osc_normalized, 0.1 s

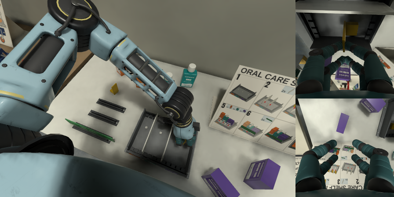R 342 -335 1155, 0 0 -100, 0 100 0, 30, tips 19 -23 131, 19 23 131, -19 23 131, -19 -23 131. L 321 -58 959, -2 -36 -93, 100 1 -3, 0, tips 19 5 130, 19 -9 130, -19 -4 131, -19 5 130. Base. Head 22 57. Camera 118 24 1484, 50 20 -84, 37 -93 0

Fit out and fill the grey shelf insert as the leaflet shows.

[0.000, 0.000, 0.000, 0.000, 0.000, 0.000, 0.46, 0.000, 0.000, 0.000, 0.000, 0.000, 0.000, 0.000, 0.000, 0.000, 0.000, 0.000, 0.000, 0.001, 0.000, -0.023, 0.000, 0.000, 0.000, 1.00, 0.000, 0.000, 0.000, 0.000, 0.000, 0.000, 0.000, 0.000, 0.000, 0.000, 0.000, 0.000, 0.000, 0.000, 0.000, 0.000, 0.000]
